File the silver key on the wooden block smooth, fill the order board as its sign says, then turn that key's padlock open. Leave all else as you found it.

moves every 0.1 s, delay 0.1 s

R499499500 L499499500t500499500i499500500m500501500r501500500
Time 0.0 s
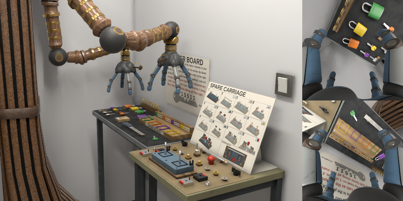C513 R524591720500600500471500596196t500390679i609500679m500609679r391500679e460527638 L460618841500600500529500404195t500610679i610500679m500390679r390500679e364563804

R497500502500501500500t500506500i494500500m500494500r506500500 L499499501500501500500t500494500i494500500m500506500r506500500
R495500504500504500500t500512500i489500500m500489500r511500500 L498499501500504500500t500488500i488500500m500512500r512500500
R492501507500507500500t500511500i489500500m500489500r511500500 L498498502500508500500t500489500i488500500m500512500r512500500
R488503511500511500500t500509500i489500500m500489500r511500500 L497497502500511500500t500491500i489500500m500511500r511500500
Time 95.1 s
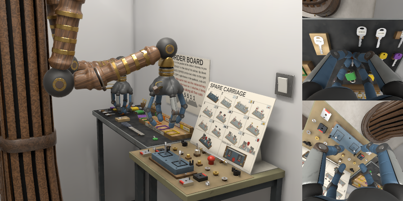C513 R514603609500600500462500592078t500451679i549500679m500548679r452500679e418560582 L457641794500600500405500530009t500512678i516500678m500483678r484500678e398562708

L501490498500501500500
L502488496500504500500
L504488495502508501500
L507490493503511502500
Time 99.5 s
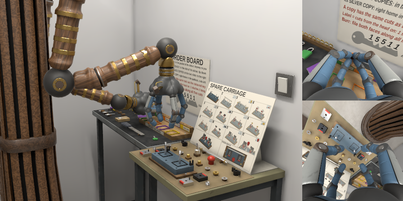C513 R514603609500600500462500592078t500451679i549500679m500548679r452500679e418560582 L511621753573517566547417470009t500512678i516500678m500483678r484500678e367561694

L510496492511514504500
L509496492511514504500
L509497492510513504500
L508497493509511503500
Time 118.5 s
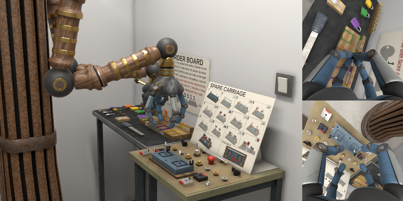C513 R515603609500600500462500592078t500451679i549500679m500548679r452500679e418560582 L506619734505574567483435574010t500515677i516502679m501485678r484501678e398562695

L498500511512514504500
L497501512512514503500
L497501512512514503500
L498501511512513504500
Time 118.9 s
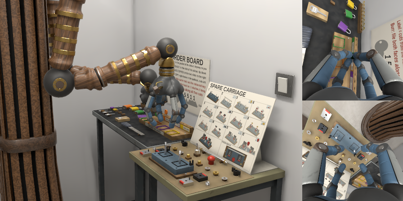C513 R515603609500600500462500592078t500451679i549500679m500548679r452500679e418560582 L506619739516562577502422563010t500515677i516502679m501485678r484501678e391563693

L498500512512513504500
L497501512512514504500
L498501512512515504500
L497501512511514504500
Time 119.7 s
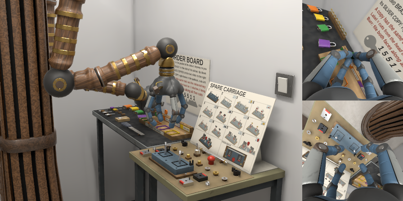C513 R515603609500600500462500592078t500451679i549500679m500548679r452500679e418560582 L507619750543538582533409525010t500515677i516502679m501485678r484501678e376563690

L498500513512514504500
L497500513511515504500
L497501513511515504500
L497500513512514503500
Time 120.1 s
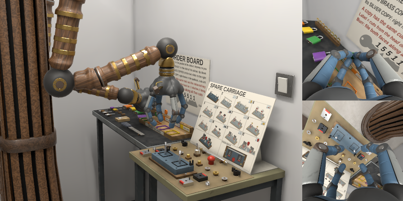C513 R515603609500600500462500592078t500451679i549500679m500548679r452500679e418560582 L507619756558528577543410501002t500512675i515501678m501490675r484500678e369562690

L497500513512514503500m500507496
L498500512511513503500
L499500507506508502500
L498500503
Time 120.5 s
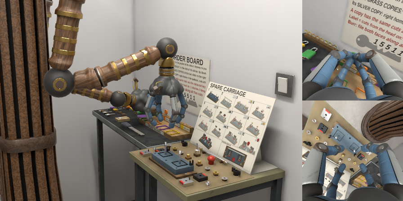C513 R515603609500600500462500592078t500451679i549500679m500548679r452500679e418560582 L507619760571519568545414477000t500510674i515501678m500494672r484500678e365561691

hold
hold
Lt500502500i488499493m499500500r511500493
Lt500507503i497499498m500492504r502500498
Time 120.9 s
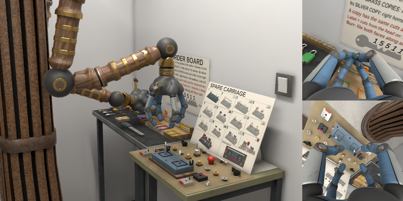C513 R515603609500600500462500592078t500451679i549500679m500548679r452500679e418560582 L507619761571519568545414477000t500510674i515501678m500494672r484500678e365561691

hold
L499499502502502501500t500504502i495500497m500494503r504500498
L499499507507508503500t500496498i488500493m500506497r512500494
L498500511510512504500t500490495i481500489m500514492r519500489
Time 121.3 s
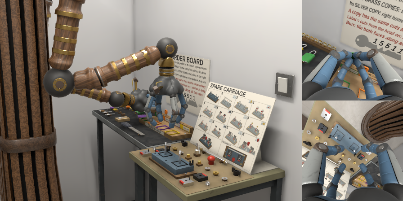C513 R515603609500600500462500592078t500451679i549500679m500548679r452500679e418560582 L507619761572519567546414475009t500516677i515500678m500488676r483500678e365561692

L498501512510513504500
L498500512511513504500i481500488
L498499511511513503500t500499500i486500492m500502499r514500492
L498499510509511502500t500506503i495500497m500493504r505500498e494498524
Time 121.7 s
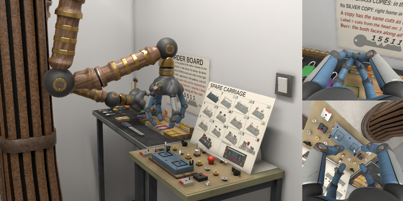C513 R515603609500600500462500592078t500451679i549500679m500548679r452500679e418560582 L507619766583514554544424451000t500510674i515500678m500495672r484500678e361560701

L499499507507508501500t500507503i497500498m500491504r503500498e497498519
L499499504505505500500t500505502i496500498m500493504e498498515
Lt500497499i489500494m500504498r511500494e499499509
Lt500490495i481500489m500514492r518500489
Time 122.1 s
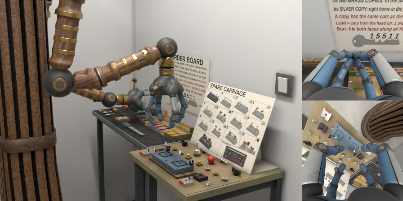C513 R515603609500600500462500592078t500451679i549500679m500548679r452500679e418560582 L507620769588510546539430440009t500516677i515500678m500487676r484500678e360559707

Li481500488m500514491r519500488
Lt500494496m500509494r519500489
Lt500499499i486499492m500502499r514500492
Lt500506503i495499497m500493504r505500498
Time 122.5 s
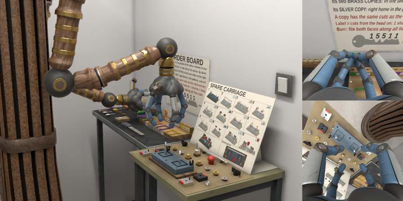C513 R515603609500600500462500592078t500451679i549500679m500548679r452500679e418560582 L507619769588510546539430440000t500510674i515501678m500495672r484500678e360559707

Lt500507504i497499499m500491505r503500499
Lt500505502i496500498m501492504r504500498
Lt500497498i489500494m501503498r511500494
Lt500490494i482500489m500514492r518500489
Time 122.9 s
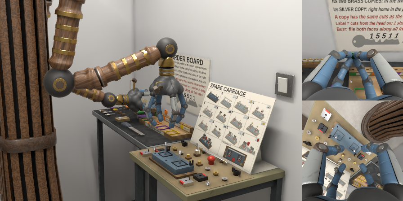C513 R515603609500600500462500592078t500451679i549500679m500548679r452500679e418560582 L507619769588510546539430440009t500517677i515500678m500487676r484500678e360559707

Li481500488m500514491r519500488
Lm500510494
Lt500499499i485500491m500503498r515500491
Lt500505503i494500497m500494504r506500497
Lt500507504i497500498m500491505r503500498
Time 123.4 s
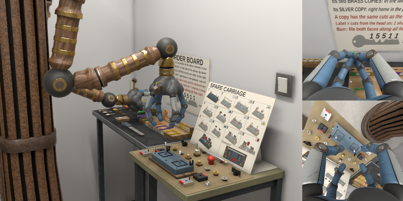C513 R515603609500600500462500592078t500451679i549500679m500548679r452500679e418560582 L507619769588510546539430440000t500511674i515500678m500495672r484500678e360559707

hold
Lt500498499i489500494m500503498r510500494
Lt500490495i482500489m500513492r518500490
Lt500490494i481500488m500514491r519500489
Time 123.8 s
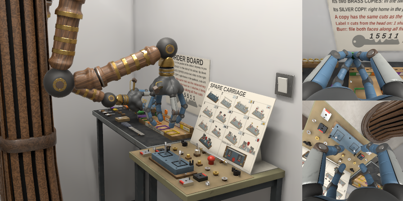C513 R515603609500600500462500592078t500451679i549500679m500548679r452500679e418560582 L507619769588510546539430440001t500513675i515500678m500492674r484500678e360559707

hold
Lt500499499i485499491m500503498r515500491
Lt500505503i494499497m500493504r506500497
L500500499499500500500t500507503i497500498m500490505r503500498
L500504499495499498500i496500498m501492504r504500498
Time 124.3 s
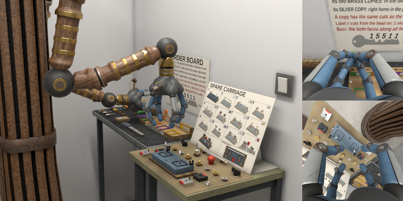C513 R515603609500600500462500592078t500451679i549500679m500548679r452500679e418560582 L507619769588510546539430440000t500512674i515500678m500494672r484500678e360559707

L499508499492499495500t500497499i489500494m500504498r511500494
L499512499491499495500t500490495i481500489m500514492r518500489
L499513499493499497500i481500488r519500488
L499509499
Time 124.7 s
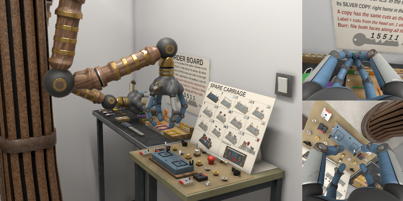C513 R515603609500600500462500592078t500451679i549500679m500548679r452500679e418560582 L507623769588510546536422448000t500512675i515500678m500492673r484500678e361560709

L499505499t500499500i486500492m500502499r514500492
L499502500500500500500t500505503i495500497m500493504r505500497
Lt500507503i497500498m500491505r503500498
Lt500505502i496500498m500493504r504500498
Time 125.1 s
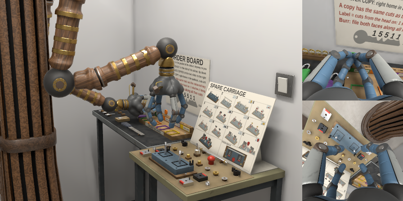C513 R515603609500600500462500592078t500451679i549500679m500548679r452500679e418560582 L507626769588510546535420451001t500513676i515500678m500492673r484500678e363560710

L499499499t500497498i489500494m500504498r511500494
L499500499t500493496i486500492m500509494r514500492
L499502499t500493496i484500490m500511493r516500491
L499505499t500495497i482499489m500509494r518500489
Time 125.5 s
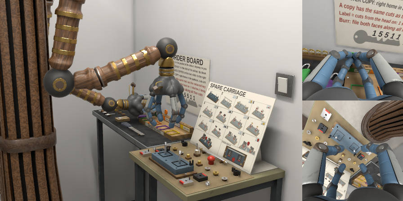C513 R515603609500600500462500592078t500451679i549500679m500548679r452500679e418560582 L507626769588511546535420451000t500511674i515501678m500493673r484500678e363560710

L499506499t500496498i481499489r519500489
L498505499i482499489r518500489
L499502499t500502500i490499493m500498500r510500493
Lt500511504i504499498m500486505r497499499
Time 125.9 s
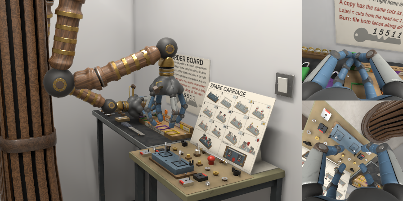C513 R515603609500600500462500592078t500451679i549500679m500548679r452500679e418560582 L507628769588510546535420451000t500510674i515501678m500495672r484501678e364560710

Lt500516505i511499501m500479507r490499501
Li512499502r488499502
Lt500508502r490500502
Li504500501r496500501
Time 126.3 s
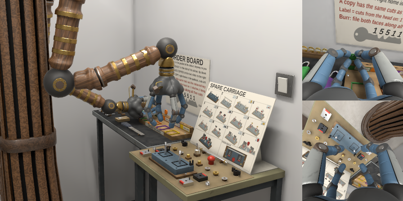C513 R515603609500600500462500592078t500451679i549500679m500548679r452500679e418560582 L507629769588511546535420451030t500526679i525500679m500476678r475500678e364560710

Lm500497501
hold
Lt500499500
Lm500498501
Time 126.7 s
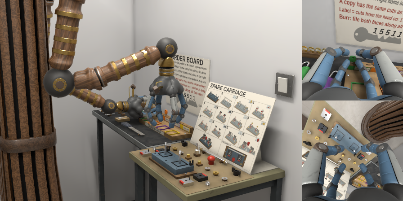C513 R515603609500600500462500592078t500451679i549500679m500548679r452500679e418560582 L507629769588511546535421451033t500527679i527500679m500474678r473500679e364560710

Lm500498501
hold
L498499499m499498501
L496497498
L493494496m499498501
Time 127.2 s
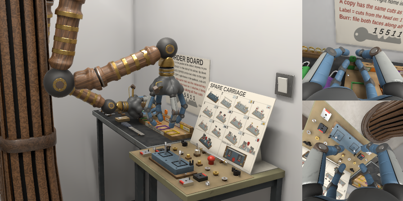C513 R515603609500600500462500592078t500451679i549500679m500548679r452500679e418560582 L506628768588511546535421451034t500526679i527500679m500473679r473500679e364560710

L489487494m500500499
L485482495499498499500m500501499
L484480496496496499500
L486483499494494499500t500502500i502500500m500499500r499500500
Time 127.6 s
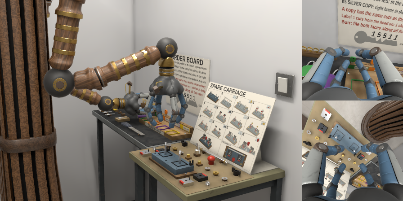C513 R514603609500600500462500592078t500451679i549500679m500548679r452500679e418560582 L500622767587512548537419454034t500526679i527500679m500473679r473500679e355558706

L488489503492491498500
L489496507490488496500t500502500
L490499509489487496500m500499500r499500500
L490500509488486496500
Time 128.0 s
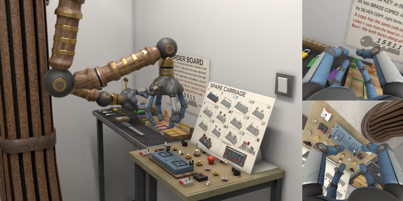C513 R515603609500600500462500592078t500451679i549500679m500548679r452500679e418560582 L495620770579516560539412473037t500528679i529500679m500472679r472500679e354559695

L489501509488486496500
L488501509489486496500
L488501510489486496500
L489501510488486497500
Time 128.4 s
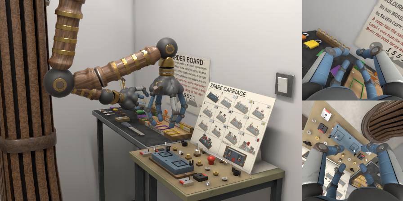C513 R515603609500600500462500592078t500451679i549500679m500548679r452500679e418560582 L490621775566523571536407497037t500529679i529500679m500471679r471500679e358559686

L489500510488486497500
L489500510488486496500
L489501510489486496500
L489501510489487497500
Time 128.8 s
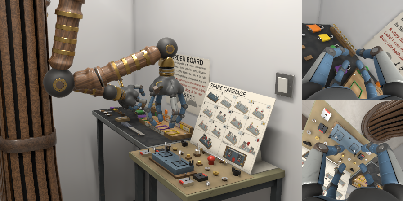C513 R515603609500600500462500592078t500451679i549500679m500548679r452500679e418560582 L485621780552534579529407521037t500529679i529500679m500471679r471500679e361560682

L488501511488487497500
L489501510488486497500
L489501510488486497500
L489500511488486496500
